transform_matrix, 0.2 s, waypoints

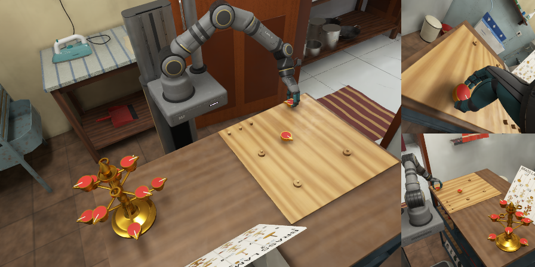R 319 427 41, 0 0 -100, 97 -24 0, 41, tips 12 12 105, 17 65 105, 3 65 106. Base. Camera 1012 -267 830, -66 24 -71, 44 89 -12
matrix: 0.235 0.972 0.000 0.319 0.972 -0.235 -0.003 0.427 -0.003 0.001 -1.000 0.041; gripper: 0.041; thumb: 0.012 0.012 0.105; index: 0.017 0.065 0.105; middle: 0.003 0.065 0.106
base: 0.000 0.000 0.000

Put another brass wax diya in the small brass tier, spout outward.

matrix: 0.235 0.972 0.001 0.320 0.972 -0.235 0.001 0.430 0.001 0.001 -1.000 0.036; gripper: 0.023; thumb: 0.012 0.016 0.105; index: 0.017 0.060 0.105; middle: 0.003 0.059 0.106
